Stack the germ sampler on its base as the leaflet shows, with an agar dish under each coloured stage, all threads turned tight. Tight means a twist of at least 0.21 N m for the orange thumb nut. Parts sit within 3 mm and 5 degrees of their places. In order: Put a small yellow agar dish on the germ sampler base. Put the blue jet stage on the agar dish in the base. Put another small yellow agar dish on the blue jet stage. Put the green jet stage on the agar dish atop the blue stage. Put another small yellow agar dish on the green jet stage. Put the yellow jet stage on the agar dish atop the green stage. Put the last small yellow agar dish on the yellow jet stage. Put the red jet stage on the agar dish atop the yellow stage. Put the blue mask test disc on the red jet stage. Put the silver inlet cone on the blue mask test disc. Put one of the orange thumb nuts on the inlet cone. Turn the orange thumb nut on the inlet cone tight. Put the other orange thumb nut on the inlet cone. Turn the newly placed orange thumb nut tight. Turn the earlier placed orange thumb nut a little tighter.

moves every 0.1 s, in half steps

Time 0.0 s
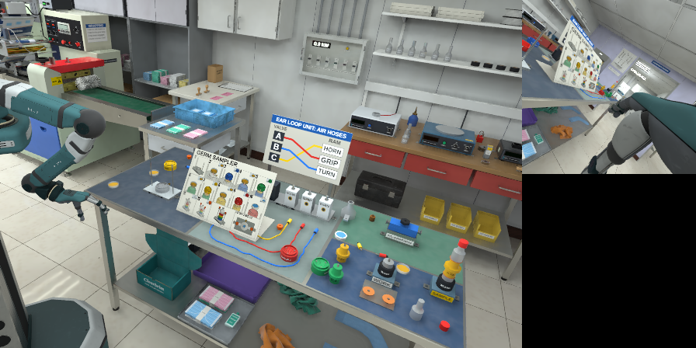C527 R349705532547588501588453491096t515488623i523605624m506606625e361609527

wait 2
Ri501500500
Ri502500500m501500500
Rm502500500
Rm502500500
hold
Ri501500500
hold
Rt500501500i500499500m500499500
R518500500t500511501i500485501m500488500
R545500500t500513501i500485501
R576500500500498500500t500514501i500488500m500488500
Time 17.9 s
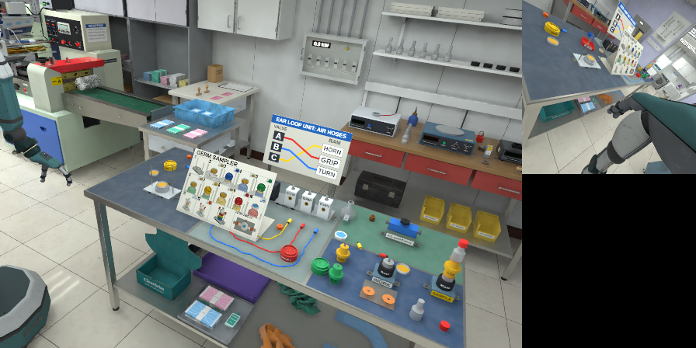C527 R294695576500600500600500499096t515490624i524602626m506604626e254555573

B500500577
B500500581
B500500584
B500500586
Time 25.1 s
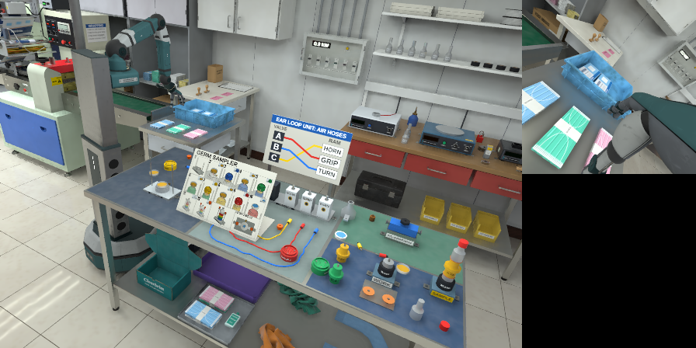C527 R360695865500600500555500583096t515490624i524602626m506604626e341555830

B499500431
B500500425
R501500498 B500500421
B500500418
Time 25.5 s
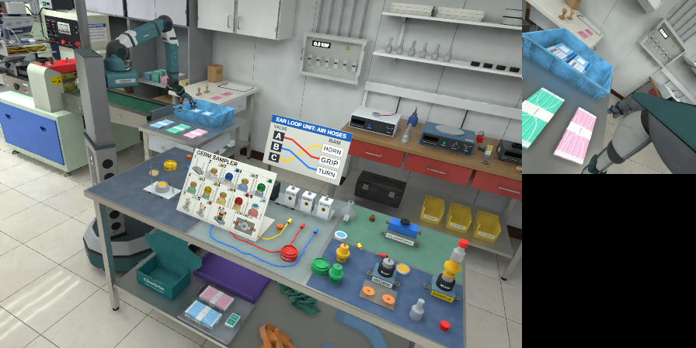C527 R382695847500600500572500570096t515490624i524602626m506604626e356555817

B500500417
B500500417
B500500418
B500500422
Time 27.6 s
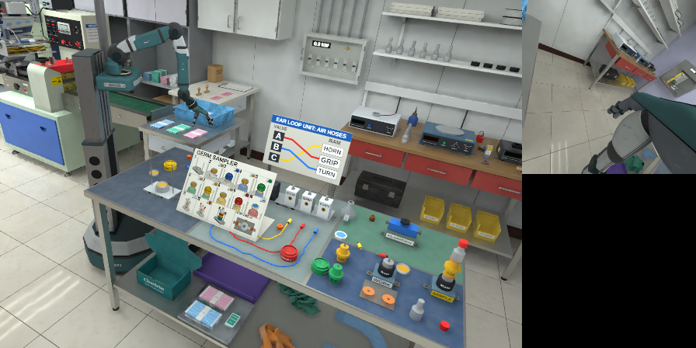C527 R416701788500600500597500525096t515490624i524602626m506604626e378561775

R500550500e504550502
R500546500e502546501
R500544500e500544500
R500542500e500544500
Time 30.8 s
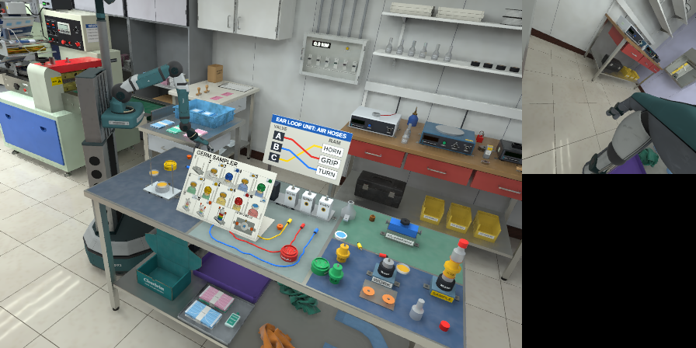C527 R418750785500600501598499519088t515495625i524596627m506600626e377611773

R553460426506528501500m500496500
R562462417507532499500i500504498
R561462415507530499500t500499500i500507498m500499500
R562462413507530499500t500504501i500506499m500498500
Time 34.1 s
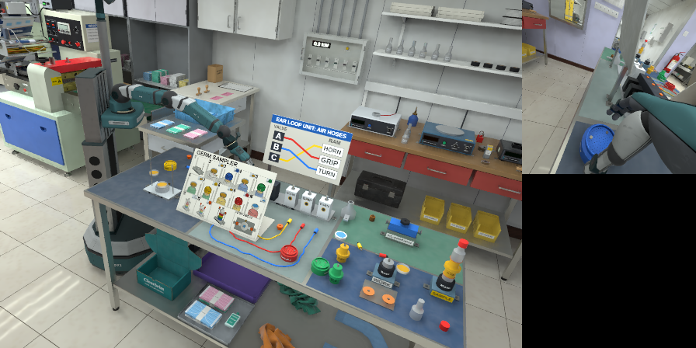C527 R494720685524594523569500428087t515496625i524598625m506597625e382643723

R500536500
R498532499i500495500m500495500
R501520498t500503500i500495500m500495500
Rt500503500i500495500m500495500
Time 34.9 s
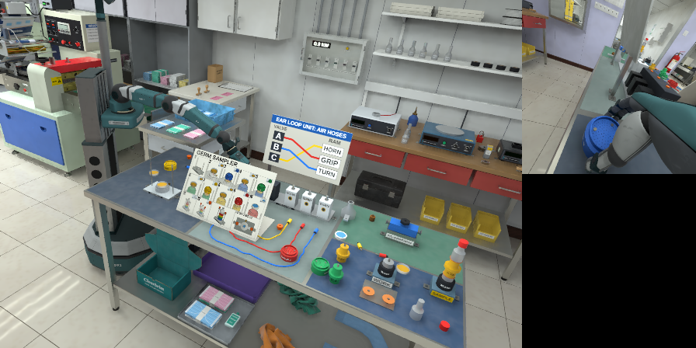C527 R494726685525594523569499428070t515500625i524584625m506585625e382649723

Rt500498500i500495500m500495500
Ri500495500m500495500
Rt500498500i500495500m500495500
Ri500495500m500501500
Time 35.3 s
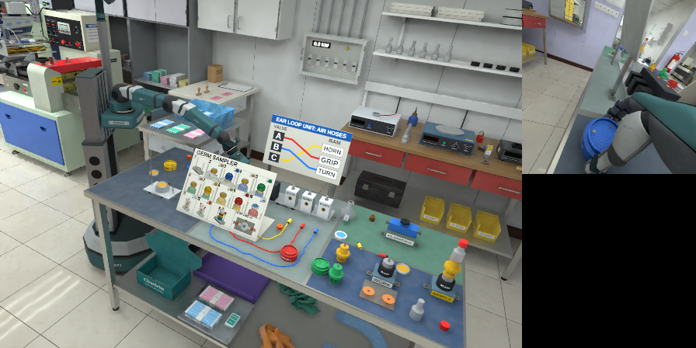C527 R494726685525594523569499428068t515497625i524579625m506579626e382649723

Rt500507501i499498500m500498499
Rt501517501i499496499m500494498
Rt501523501i499493499m500490498
Rt501520501i499491499m500491498
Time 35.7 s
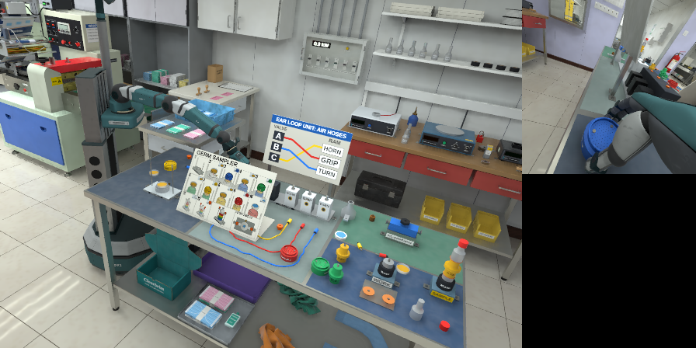C527 R494726685525594523569499428064t515500625i524579625m506579625e382649723

R496498503i499490499m500490498
R486486513t500519500
R472476528502498501500
R450474551500496500500
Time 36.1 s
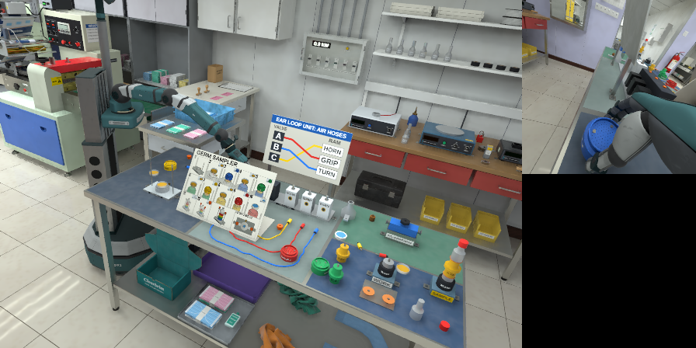C527 R490724689525594523570499428064t515500625i524579625m506579625e381639724

R429484569500494500500
R421488576501494503500
R418490577501494503500
R420492578501492503500
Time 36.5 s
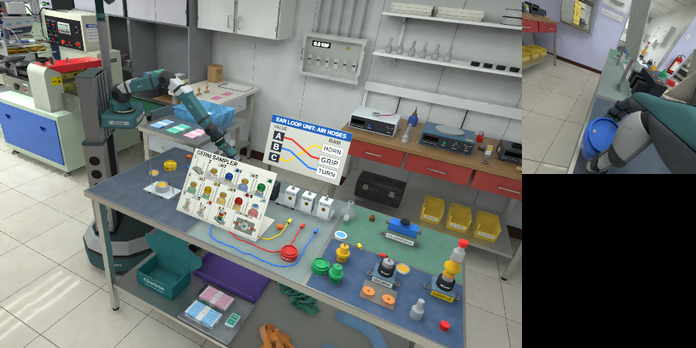C527 R474721704524594524573499432064t515500625i524578625m506579625e377616729

R421492581501492503500
R423492580501492503500
R423492580501490503500
R422492579501490503500
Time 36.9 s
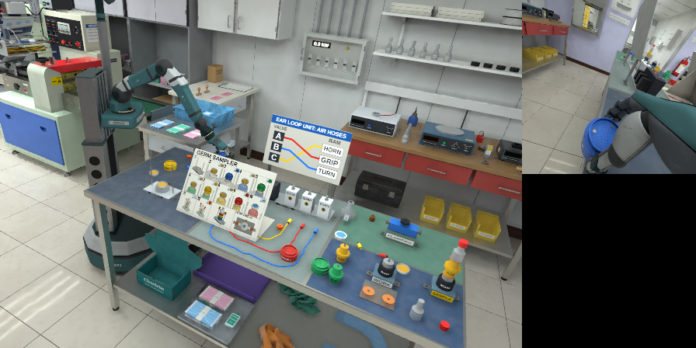C527 R457720720522594526577499436064t515500625i524578625m506579625e371602736

R423492582501490503500
R423492580502490501500
R423494582502488501500
R423494582501486503500
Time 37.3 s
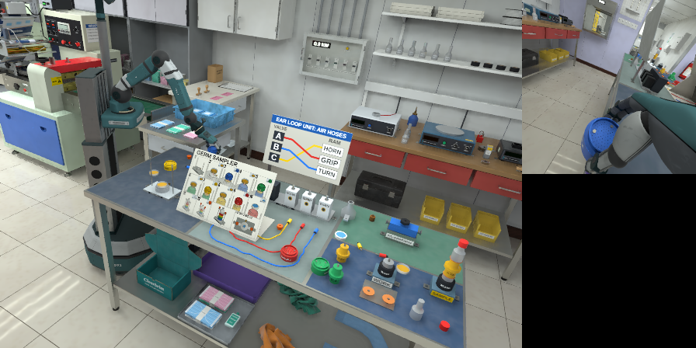C527 R440718736520594527582500442064t515500625i524578625m506579625e366592742

R423492580501486503500
R425492581502486501500
R426492579500486500500
R440494566500486500500
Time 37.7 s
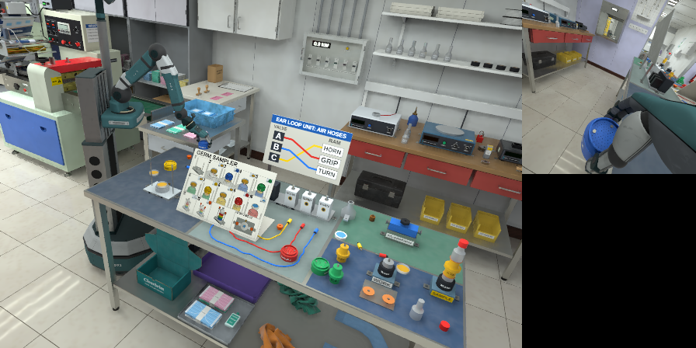C527 R425716751517594529587499451064t515500625i524578625m506579625e360586749

R454496551501490503500
R476498530501494503500
hold
hold
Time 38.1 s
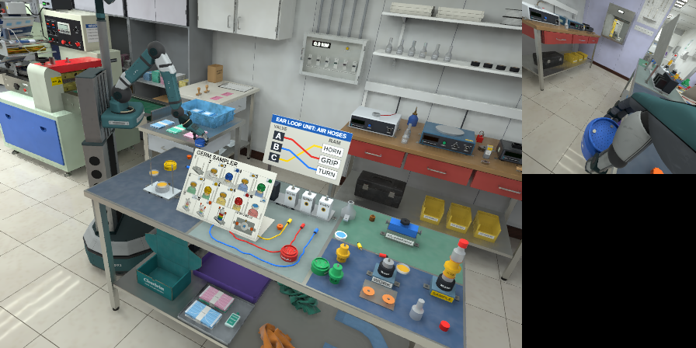C527 R420716756515594530589500454064t515500625i524578625m506579625e358584752

hold
hold
hold
B500500502
B500500510
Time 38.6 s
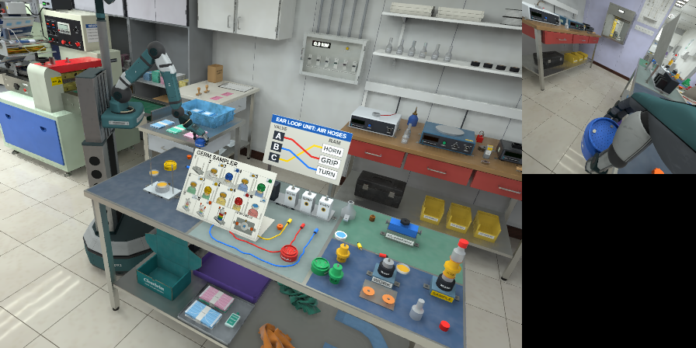C527 R420716757515594530589501454064t515500625i524578625m506579625e358584752

B500500521
R499498502 B500500533
B500500543
R499500502 B500500553
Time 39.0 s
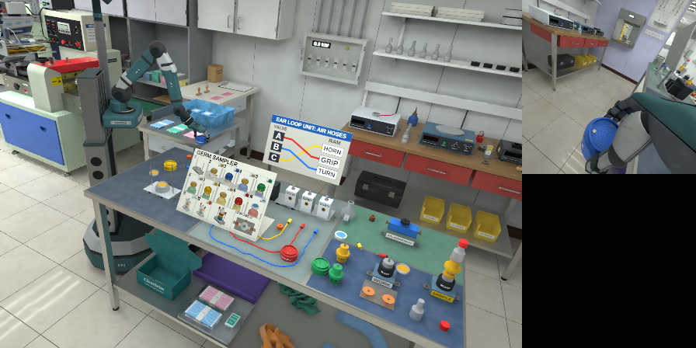C527 R419716770512594531593501464064t515500625i524578625m506579625e358584758

B500500562
B500500569
R499498502 B500500575
B500500580
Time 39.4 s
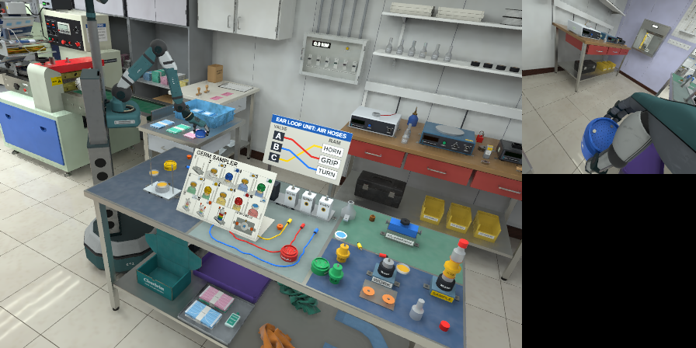C527 R413716797505594533599501483064t515500625i524578625m506579625e356584772

B500500582
B500500583
R500500500500500500500 B500500583
B500500581
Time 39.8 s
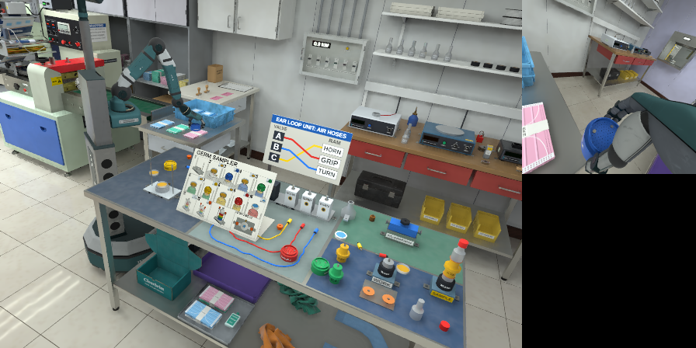C527 R399716825497594533600501507064t515500625i524578625m506579625e349584787

B500500577
R500498500 B500500572
B500500566
B500500558
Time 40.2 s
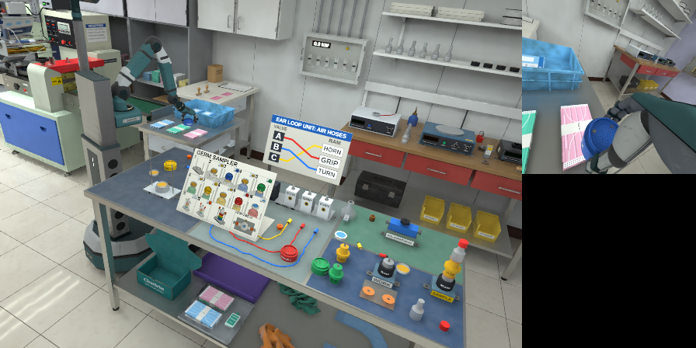C527 R383716846490594532596501527064t515500625i524578625m506579625e341584800

B500500548
R501500498 B500500538
B500500527
B500500516
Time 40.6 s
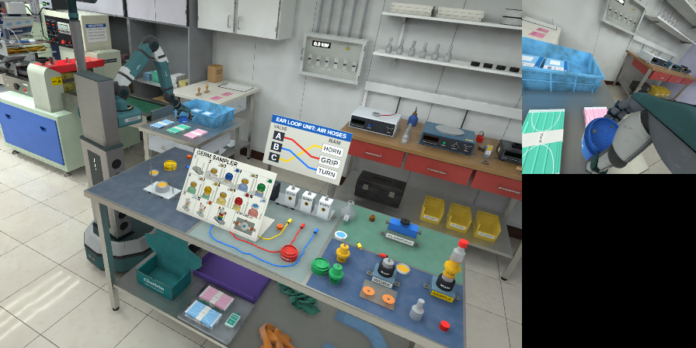C527 R373716855487594531593501537064t515500625i524578625m506579625e335584805

R501498498 B499500505
B496500500
Rt502519501 B491500499
B485500500
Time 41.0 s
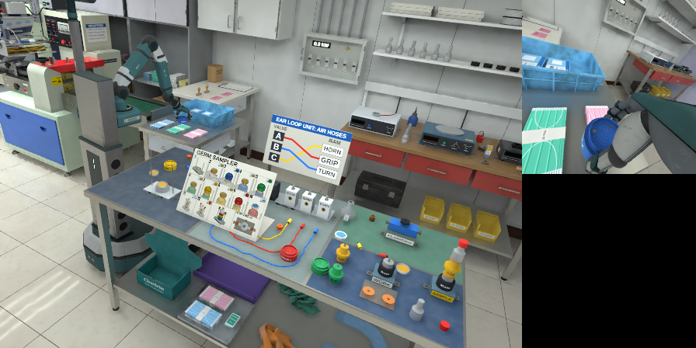C527 R371716853487594531593501537064t515500625i524578625m506579625e334584804

B479500500
B474500500
B468500500
B463500501
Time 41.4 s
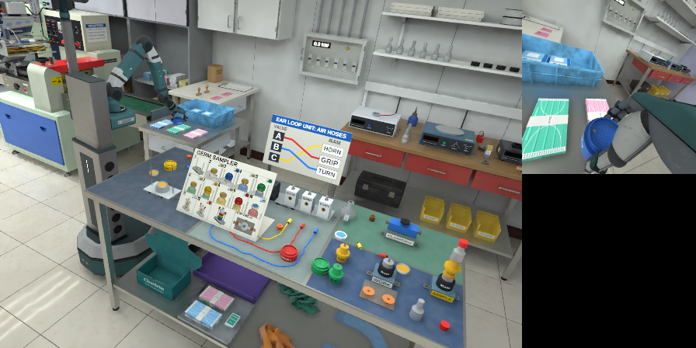C527 R364716844487594531593501537064t515500625i524578625m506579625e328584796

B458500501
B454500501
B449500500
B445500500
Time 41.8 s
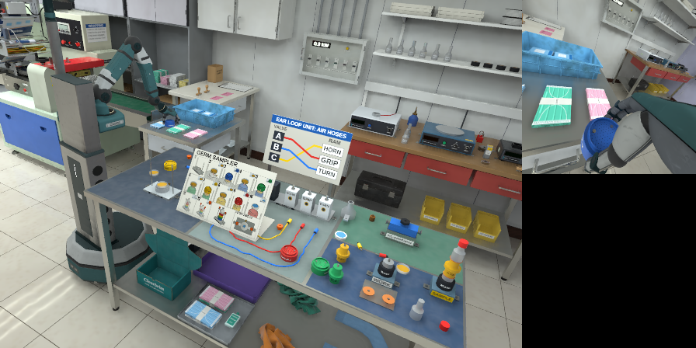C527 R353716828487594531593501537064t515500625i524578625m506579625e317584781

B441500501
B437500501
B434500501
Rt500519500m499491498 B431500501
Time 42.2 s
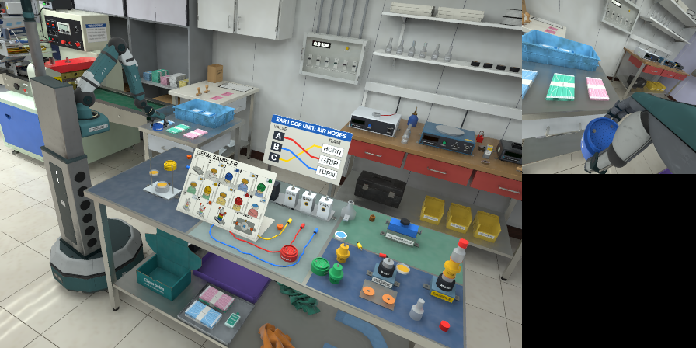C527 R337716807487594531593501537064t515500625i524578625m506579625e302584760

B429500501
B426500501
B424500501
B423500501
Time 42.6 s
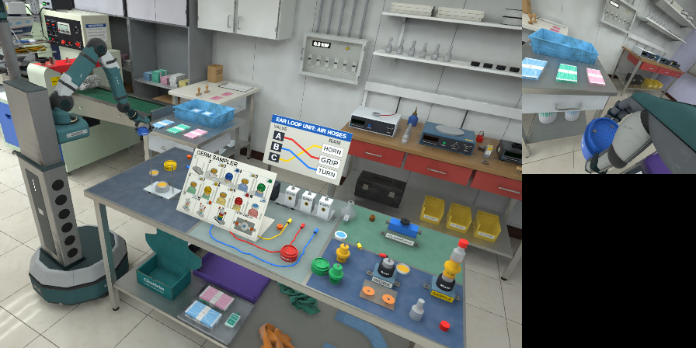C527 R319716781487594531593501538064t515500625i524578625m506579625e284584735

B423500501
R502500501 B422500501
B422500501
B422500501
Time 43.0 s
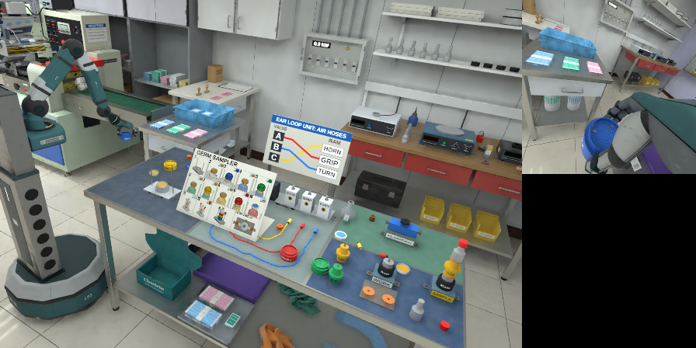C527 R301716755487594531593501538064t515500625i524578625m506579625e266584708

B423500502
B424500502
B426500501
B428500501
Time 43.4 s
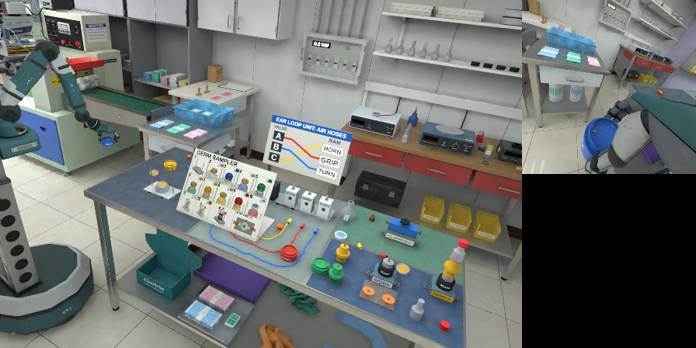C527 R283716730487594531592500538064t515500625i524578625m506579625e248584683

B430500501
B433500501
Rt499519501i500490499 B437500501
B440500501
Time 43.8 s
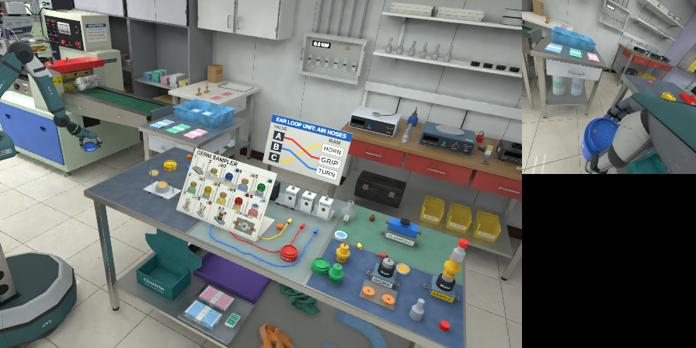C527 R267716707487594531592501539064t514500625i524578625m506579625e232584660

B444500501
B448500501
B452500500
B457500500
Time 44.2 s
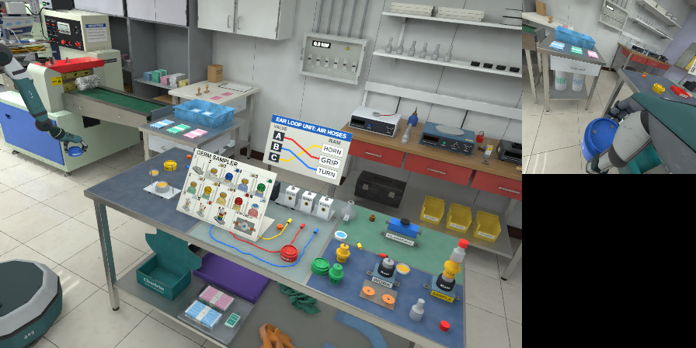C527 R255716690487594531592500539064t513500625i524578626m506579625e219584642

Rt502519501i499491499 B462500500
B467500501
B473500501
B479500500
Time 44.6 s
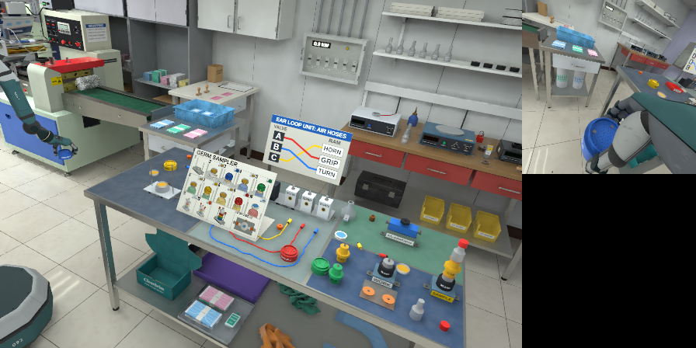C527 R247716679487594531592500539064t514500625i524578626m506579625e211584630

B484500500
B489500500
hold
hold
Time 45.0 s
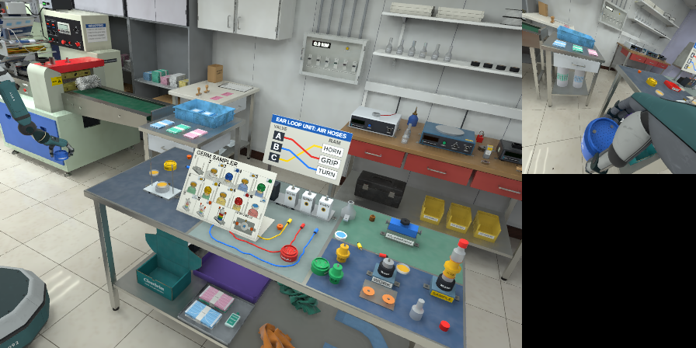C527 R245716676487594531592500539064t514500625i524578626m506579625e208584626

hold
hold
B500500495
B499500487
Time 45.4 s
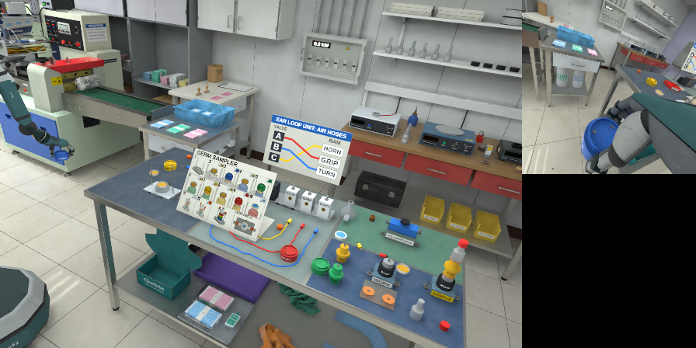C527 R246716676487594531592501538064t514500625i524578626m506579625e209584626

B500500478
B500500470
R501500498500500500500 B500500463
B500500456
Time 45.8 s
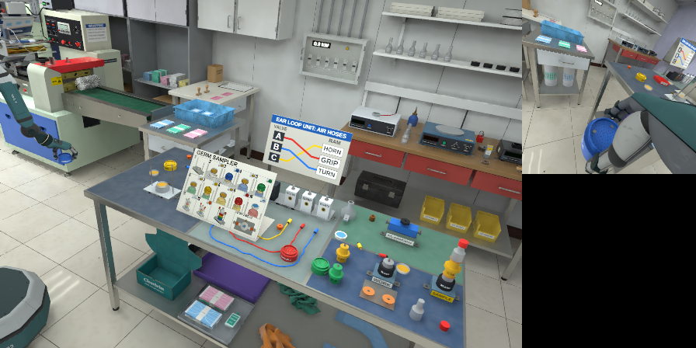C527 R255716667490594532596501530064t514500625i524578626m506579625e213584622

R501498498t502519501 B500500450
B500500443
B500500437
B500500431
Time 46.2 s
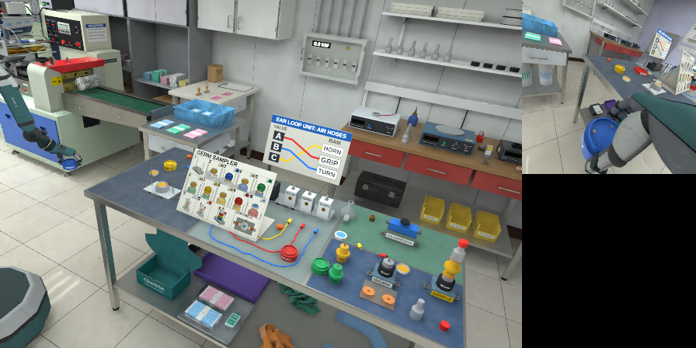C527 R270716650495594533599501513064t515500625i524578626m506579625e220584613

R501500498 B500500427
B500500423
B500500420
B500500417
